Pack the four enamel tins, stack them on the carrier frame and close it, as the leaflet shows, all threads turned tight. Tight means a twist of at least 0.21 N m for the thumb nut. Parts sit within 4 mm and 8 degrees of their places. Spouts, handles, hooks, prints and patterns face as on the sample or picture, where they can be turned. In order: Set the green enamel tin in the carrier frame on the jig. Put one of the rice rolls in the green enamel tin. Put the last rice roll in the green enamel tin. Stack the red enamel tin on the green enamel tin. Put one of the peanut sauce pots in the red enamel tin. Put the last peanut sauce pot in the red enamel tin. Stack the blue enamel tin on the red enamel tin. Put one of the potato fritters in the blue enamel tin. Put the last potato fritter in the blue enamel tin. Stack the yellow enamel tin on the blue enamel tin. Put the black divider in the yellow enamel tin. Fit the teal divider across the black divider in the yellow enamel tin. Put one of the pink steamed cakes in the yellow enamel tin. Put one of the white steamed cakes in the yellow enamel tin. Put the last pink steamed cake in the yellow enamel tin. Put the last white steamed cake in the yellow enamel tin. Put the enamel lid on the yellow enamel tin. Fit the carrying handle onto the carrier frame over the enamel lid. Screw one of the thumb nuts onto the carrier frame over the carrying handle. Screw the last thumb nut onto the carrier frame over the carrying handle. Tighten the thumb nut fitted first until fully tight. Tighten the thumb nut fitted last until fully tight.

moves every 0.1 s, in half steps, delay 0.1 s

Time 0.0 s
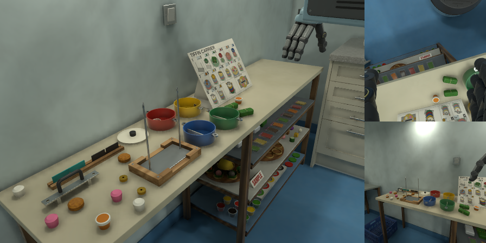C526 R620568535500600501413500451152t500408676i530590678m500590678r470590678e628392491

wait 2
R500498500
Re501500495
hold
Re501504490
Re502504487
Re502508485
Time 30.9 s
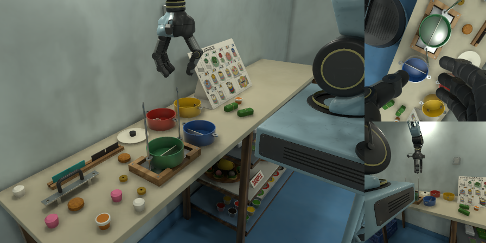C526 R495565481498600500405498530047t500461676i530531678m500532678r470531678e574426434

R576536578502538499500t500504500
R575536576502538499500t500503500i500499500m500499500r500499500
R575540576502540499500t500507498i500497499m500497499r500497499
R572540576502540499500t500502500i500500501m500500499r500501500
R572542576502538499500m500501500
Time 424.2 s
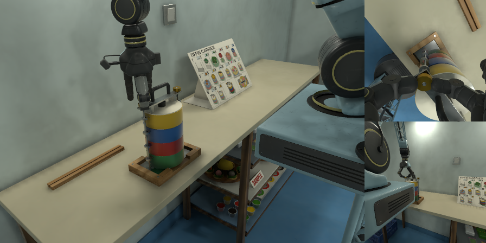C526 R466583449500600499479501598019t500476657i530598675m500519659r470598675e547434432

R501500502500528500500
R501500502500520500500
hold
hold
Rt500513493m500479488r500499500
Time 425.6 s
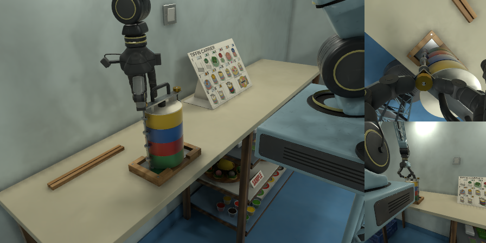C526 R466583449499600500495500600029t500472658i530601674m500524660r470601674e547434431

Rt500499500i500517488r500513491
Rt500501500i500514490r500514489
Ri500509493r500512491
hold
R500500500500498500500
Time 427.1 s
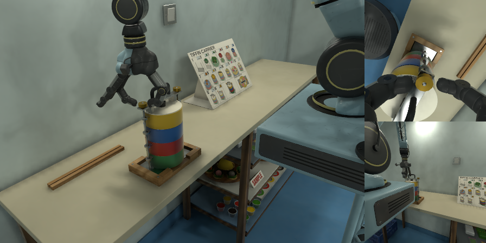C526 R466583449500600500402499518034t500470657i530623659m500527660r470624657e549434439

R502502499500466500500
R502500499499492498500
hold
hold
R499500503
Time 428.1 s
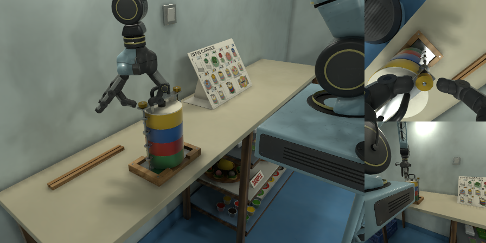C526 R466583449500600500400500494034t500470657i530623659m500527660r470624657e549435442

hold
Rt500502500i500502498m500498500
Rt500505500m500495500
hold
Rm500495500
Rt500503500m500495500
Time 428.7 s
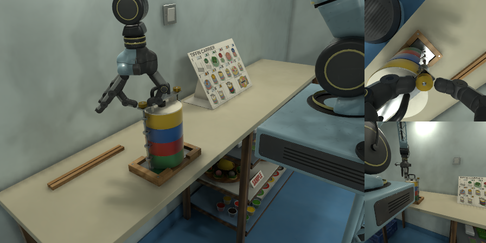C526 R466583449499600500400499494026t500474658i530622659m500523660r470624657e549435442

Rt500498500m500495500
Rt500499500m500499500
Rt500505497i500501499m500491495r500497503
Rt500512494i500497502m500482490r500493506
Rt500516492i500493505m500476485
Ri500492506r500492506
Rt500516493i500495504m500476486r500492506
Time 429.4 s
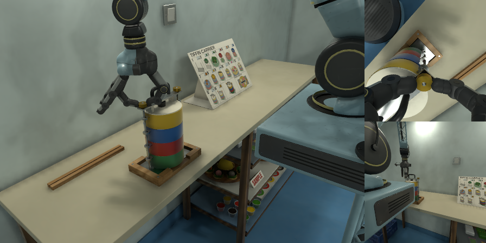C526 R466583449500600500400500494020t500476657i530616664m500519659r470619662e549435442

Ri500498501r500492506
Ri500499500r500492505
R500500500500502500500r500492505
R500500500500512500500i500495503m500475486r500492505
R500500500500522500500i500493504r500492505
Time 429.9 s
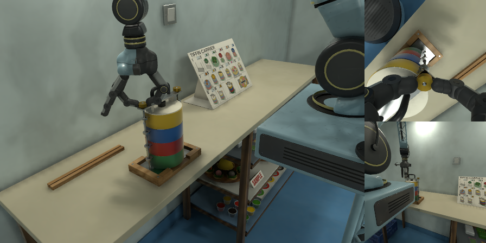C526 R466583449500600500400500494019t500477657i530608670m500519659r470608670e549435442

R500500500500528500500
R500500500500528500500
R500500500500528500500i500496502
R500500500500528500500
R500500500501528502500
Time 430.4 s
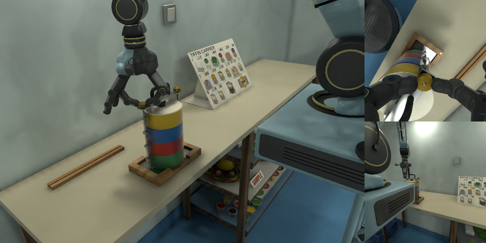C526 R466583449500600500401500516019t500477657i530601674m500519659r470600675e548435441

R500500500501528502500i500497501
R500500500500528500500
R498500501500528500500
R498500501500528500500i500497501
R500500500500528500500
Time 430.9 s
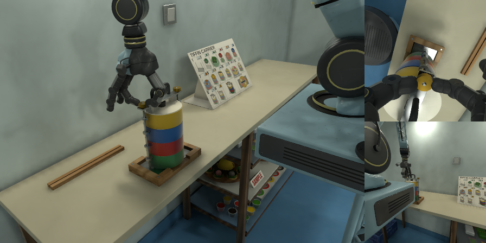C526 R466583449500600500408500540019t500476657i530597676m500519659r470600675e548434439

R500500500500528500500
R500500500500528500500
R498500501502528499500
R498500501502528499500
R498500501501528502500
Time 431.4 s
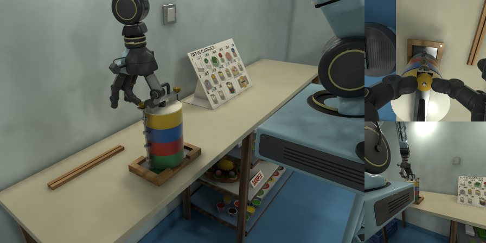C526 R466583449500600500421500561019t500476657i530594676m500519659r470600675e548434437

R501500502501528502500
R500500500500528500500
R498500501500528500500e498500501
R499500503500528500500
R501500502500528500500
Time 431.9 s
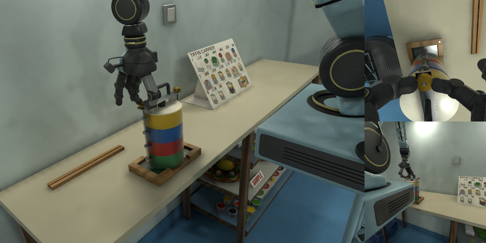C526 R466583449500600500438500578019t500476657i530594676m500519659r470600675e547434435

R498500501502528499500
R499500503502528499500
R501500502500528500500
R499500503501530502500
R499500503501530502500
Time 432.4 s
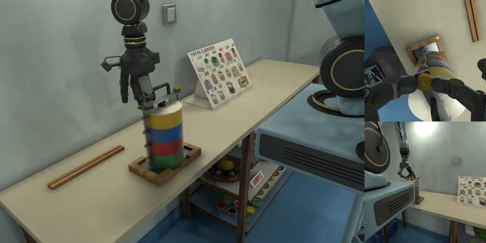C526 R466583449500600500459500591019t500476657i530594676m500519659r470600675e547434434

R501500502500526500500
R499500503500520500500
R499500503500514500500
R499500503500512500500
R499500503500510500500
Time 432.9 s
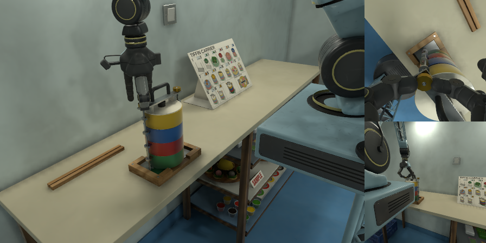C526 R466583449499600500478500597019t500476657i530594676m500519660r470600675e547434433

R499500503502510499500
R500500500500498500500
hold
hold
hold
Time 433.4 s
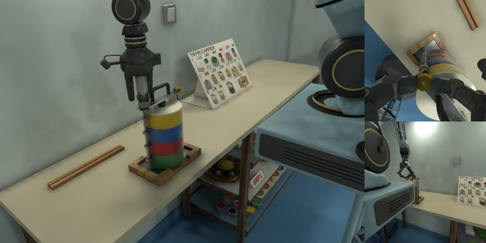C526 R466583449500600499479501598019t500476657i530594676m500519660r470600675e547434432

hold
R501500502500504500500
R500500500500506500500
R500500500500506500500
R500500500500506500500
hold
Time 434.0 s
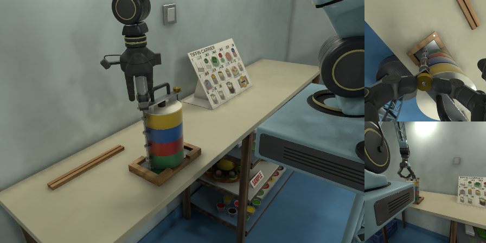C526 R466583449500600499481501598019t500476657i530594676m500519660r470600675e547434432

hold
Rt500511495m500480489
Rt500504498m500492497
Rt500499500m500499500
Rm500501500
Rt500499500
hold
Rt500497500m500502500
Rt500494500i500510495m500507499r500508495
Rt500493500i500519489m500508499r500514491
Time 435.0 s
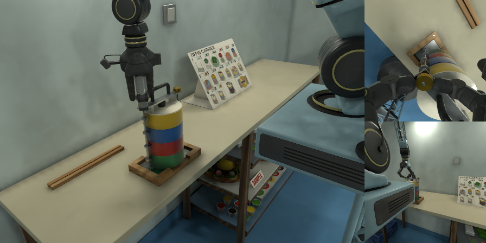C526 R466583449500600499483501598026t500473657i530594676m500522660r470600675e547434432

Rt500495501i500520489m500505500r500515490
Rt500499500i500519487r500515490
Rt500502500i500512491m500499500r500512490
Rt500502500i500509493m500499500r500509492
Ri500506495r500506495
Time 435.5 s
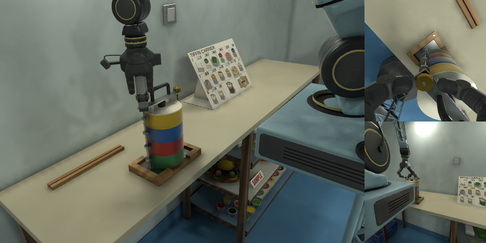C526 R466583449500600499483501599036t500469657i530620661m500528660r470620661e547434432

hold
hold
Ri500503497
R501494502
R501488502
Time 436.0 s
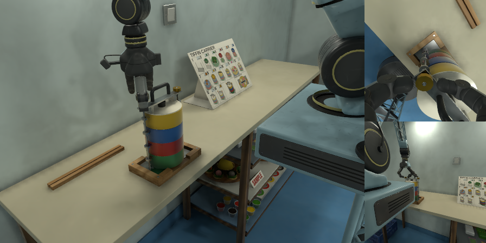C526 R466583449500600499483501599034t500470658i530621660m500528660r470625657e547434432

R500478500
R500476500
R500482500
hold
hold
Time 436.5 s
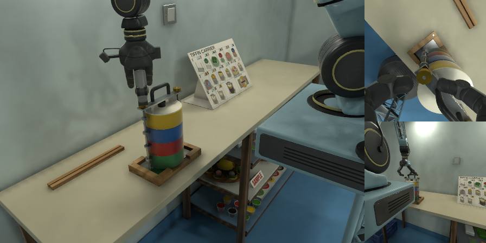C526 R466579449499600499483501599034t500470658i530622659m500528660r470625657e550432431

hold
R501480502t500501500m500499500
R502462503500496500500
R508454509500486500500
R516464518500476500500
R522472529500468500500
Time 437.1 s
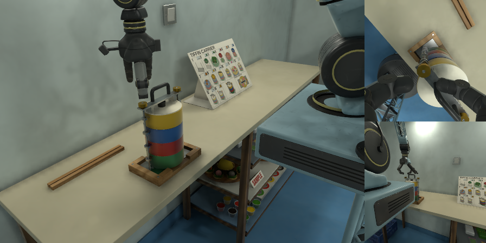C526 R467573450500600499479501598033t500470658i530622659m500527660r470625657e554431430

R527478533500464500500
R530486533500462500500
R528492534500462500500
R528498534499462498500
R528500534500462500500
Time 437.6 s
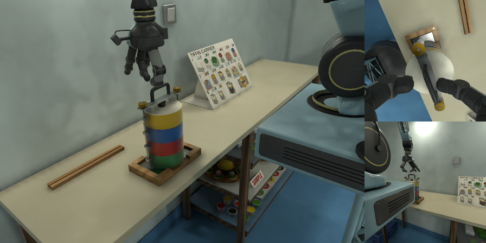C526 R473568458499600499449500586033t500471658i530622659m500527660r470625657e561428432

R527502533500462500500
R527504533500462500500
R527508533500462500500
R527510533500462500500
R529510532502462499500
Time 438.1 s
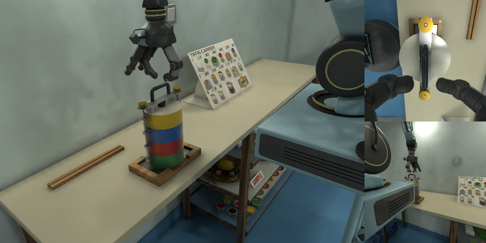C526 R480569467500600499423500564033t500471658i530623659m500527660r470625657e564428434

R527514533502462499500
R526518531500462500500
R525520529500464500500
R524520528500468500500
R520522525500472500500
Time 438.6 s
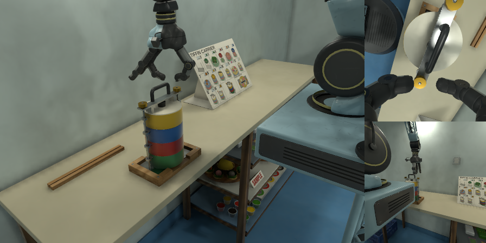C526 R487572474500600500407500537033t500471658i530623659m500527660r470625657e566428437

R517522520500478500500
R514522515500482500500
R508520509500488500500
R503516505500492500500
R501508502
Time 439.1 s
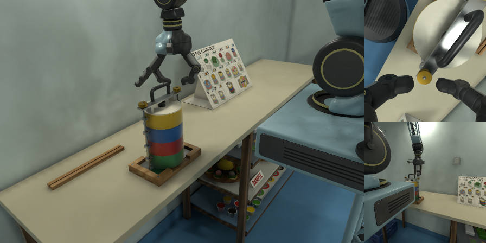C526 R491578480500600500401500515033t500471658i530623659m500527660r470625657e564429441

hold
hold
R500510500
R501520502503502501500
R501522502
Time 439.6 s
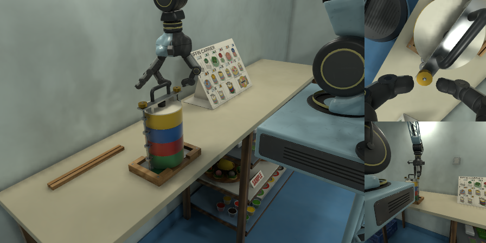C526 R491580480500600500401500514033t500471658i530623659m500527660r470625657e563430442

R500516500
hold
hold
hold
Rt500501500i500502498m500498500
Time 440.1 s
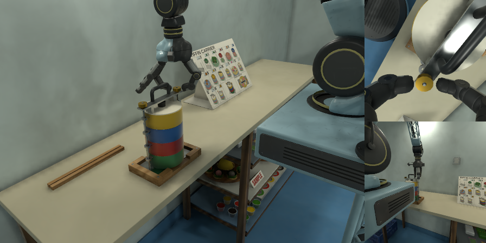C526 R491583480500600501401500514033t500471658i530623659m500527660r470625657e562430443

Rt500504500m500495500
hold
Rt500504500m500495500
Rt500504500m500495500
Rt500499500m500495500
Rt500501499m500496498
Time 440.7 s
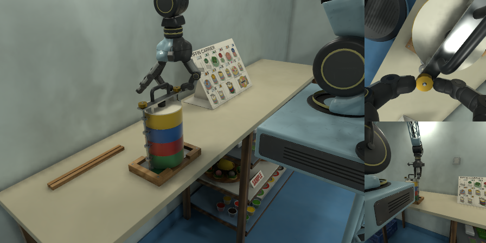C526 R491583480500600501401500514025t500474658i530622660m500522660r470625657e562430443

Rt500507495i500499500m500486492r500496503
Rt500514492i500496503m500478486r500493506
Rt500515492i500493506m500477486r500493506
Rt500516493i500494505m500476487r500492506
Ri500495503r500492506
Ri500496503r500492506
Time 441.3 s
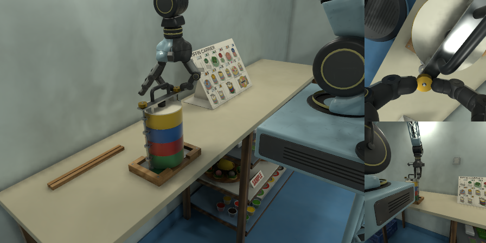C526 R491583480500600501401500515019t500476656i530613667m500519659r470617663e561431443

Ri500498502m500475486r500492505
Rr500492505
Rr500493504
R500500500500502500500i500498501r500493504
R500500500500510500500i500496502r500493504
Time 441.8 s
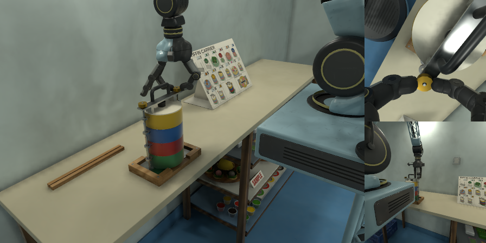C526 R491583480500600501401500515019t500477657i530608670m500519659r470605671e562430443

R500500500500520500500
R500500500500526500500i500496502r500496502
R501500502500528500500i500495502
R501500502500528500500
R500500500501528502500i500495502r500498500
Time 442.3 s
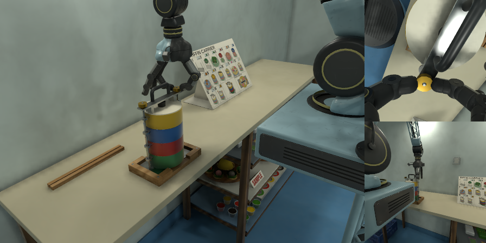C526 R491583480500600500405500531019t500477657i530602673m500519659r470598675e561431443

R502502499501528502500i500494502
R502502499500528500500r500498501
R501502502500528500500
R501500502500528500500
R500500500501528502500
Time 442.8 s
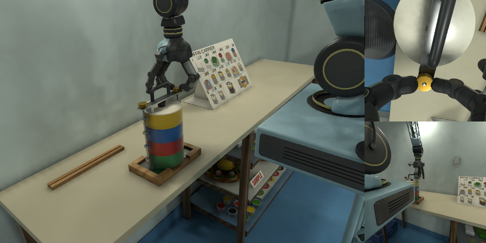C526 R491583480500600500415500553019t500477657i530594676m500519659r470596676e560430441

R500502500500528500500
R500502500500526500500
R501502502500526500500
R501500502501528502500
R501500502501528502500
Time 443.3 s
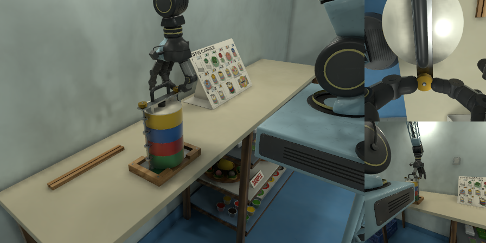C526 R491583480500600500430500572019t500477657i530594676m500519659r470595676e559430441

R500502500500522500500
R500502500500514500500
R500502500500510500500
R501500502501510502500
R501500502501510502500
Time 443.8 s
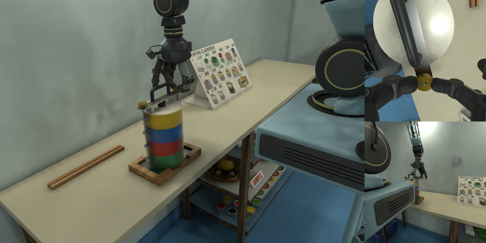C526 R491583480500600500443500582019t500477657i530594676m500519659r470595676e559430440

R500502500500510500500
R500502500500510500500
R501502502500510500500
R501500502500510500500
R500502500500510500500
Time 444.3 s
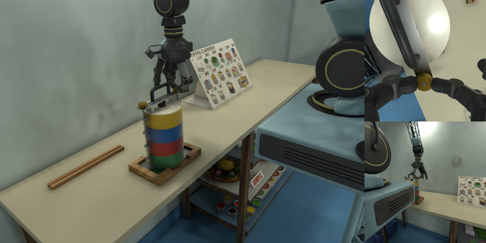C526 R491583480500600500450500586019t500477657i530594676m500519659r470595676e559430439

R500502500501510502500
R500500500503510501500
R501502502502516499500
R501502502500524500500
R501502502500528500500
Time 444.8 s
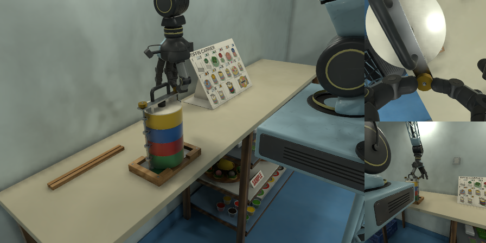C526 R491583480500600500459500591019t500477657i530594676m500519659r470595676e559430439

R501502502500528500500
R501502502500528500500
R501500502501530502500
R501500502503530501500
R501502502502526499500
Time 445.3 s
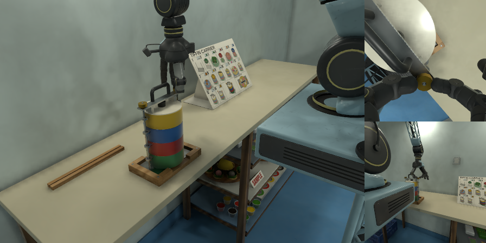C526 R492583480500600500482500598019t500477657i530594676m500519659r470595676e558430438

R501502502500516500500m500475484r500499500
hold
hold
R500500500500500500500
hold
hold
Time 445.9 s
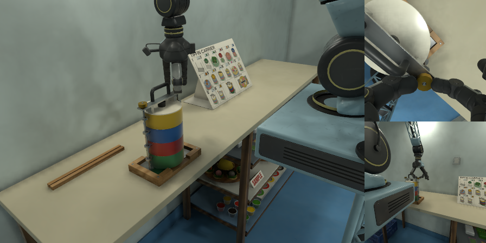C526 R492583480500600500494500600019t500477657i530594676m500519659r470594677e558430437

hold
Rt500512494m500478487
Rt500505498m500490496
Rt500499500m500499500
Rm500501500
hold
Rt500499500
Rt500498500i500504498m500502500r500504498
Rt500494500i500510495m500507500r500510495
Rt500493501i500516492m500508500r500517491
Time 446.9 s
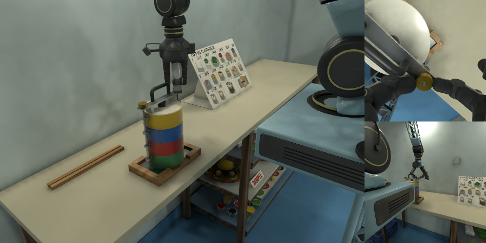C526 R492583480500600500494500600024t500474657i530596675m500521660r470596676e558430437

Rt500495501i500521488m500505500r500517490
Rt500499501r500516489
Rt500502500i500513491r500514489
Rt500502500i500509493r500511491
hold
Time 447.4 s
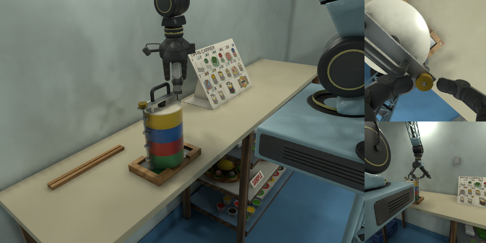C526 R492583480500600500494500600034t500470658i530620661m500528660r470619661e558430437

R500500500500498500500i500503497r500504497
R500500500500472500500
R500500500500436500500
R500500500500414500500i500503497
R500500500500408500500
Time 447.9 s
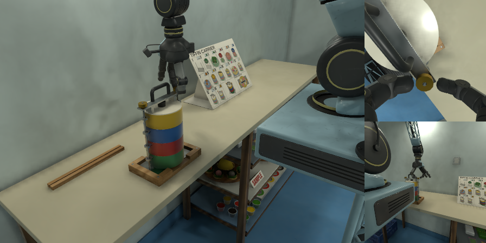C526 R492583480500600500465500594034t500470658i530621660m500528660r470625657e558430438

R500500500500408500500
R500500500500408500500
R499500498498410501500
R499500498498410501500i500504496
R500500500500408500500
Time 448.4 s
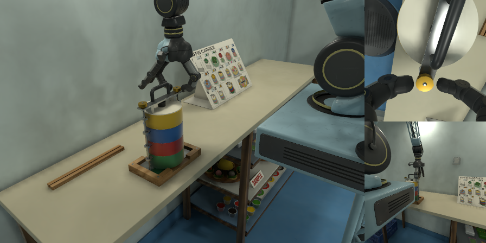C526 R491583480500600500408499538034t500470658i530622660m500528660r470625657e561430442

R500500500500408500500
R499500498500422500500
R500500500500456500500
hold
hold
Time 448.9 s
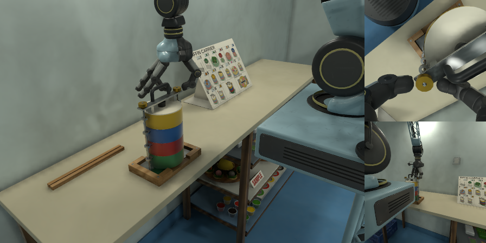C526 R491583480500600501402500478034t500470658i530622660m500528660r470625657e563431445

Rt500501500i500503497m500499500
Rt500504500m500495500
Rt500505500
Rm500495500
Rt500503500m500495500
Rt500498500m500495500
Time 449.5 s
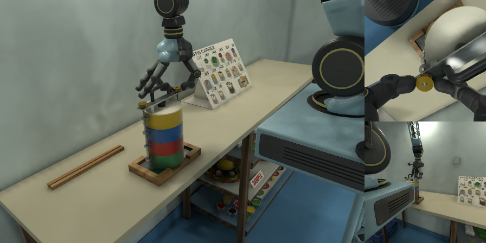C526 R491583480500600501402500479026t500474658i530621660m500523660r470625657e563431445

Rt500499499m500498499
Rt500506496i500501499m500489494r500495504
Rt500513493i500498502m500480488r500493506
Rt500515492i500494505m500476485r500493506
Ri500493506m500477486r500492506
Rt500515493i500492506m500475486r500492506
